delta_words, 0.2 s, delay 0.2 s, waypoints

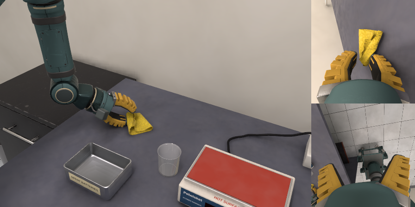R -14 275 -24, 0 100 0, -50 0 -87, 87. L -76 502 693, 79 57 22, -55 82 -15, 29. Camera 537, 1 56 83, 100 -2 0

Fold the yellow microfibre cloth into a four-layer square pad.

R right 0 L left 29 up 16 near 8 tipnear 2 tipleft 8 open 14
